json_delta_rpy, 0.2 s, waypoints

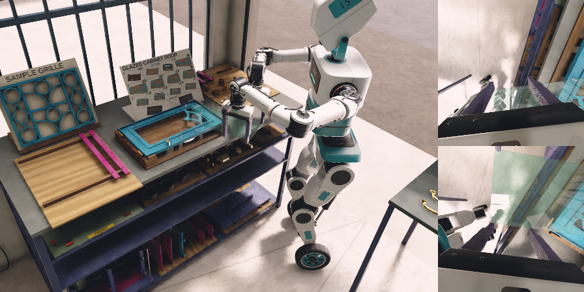R 417 65 128, -1 3 -100, 90 -43 -2, 95. L 497 235 134, -2 -2 -100, 90 -43 -1, 95. Base. Camera 580 1577 1123, -1 -79 -61, -100 -3 4

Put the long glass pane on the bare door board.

{"right": {"position": {"x": 4.1, "y": 16.0, "z": 5.2}, "rotation": {"roll": 2.9, "pitch": -2.4, "yaw": 0.9}}, "left": {"position": {"x": -8.8, "y": -16.2, "z": 0.9}, "rotation": {"roll": -3.3, "pitch": 1.3, "yaw": -2.0}}, "base": {"forward": 0.0, "left": 0.1, "turn_left": 9.5}}
